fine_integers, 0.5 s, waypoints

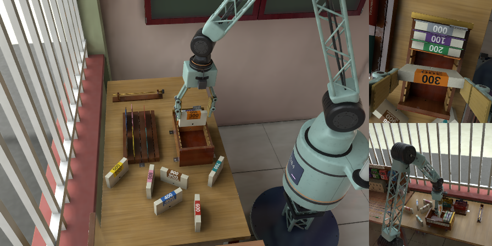R 587 -171 201, 7 3 -100, -100 -6 -7, 120. Base. Camera 798 876 1156, -12 -71 -69, -99 14 2
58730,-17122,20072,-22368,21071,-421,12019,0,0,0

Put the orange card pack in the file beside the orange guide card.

58850,-19159,19072,-21859,21813,-702,11788,-1,52,1
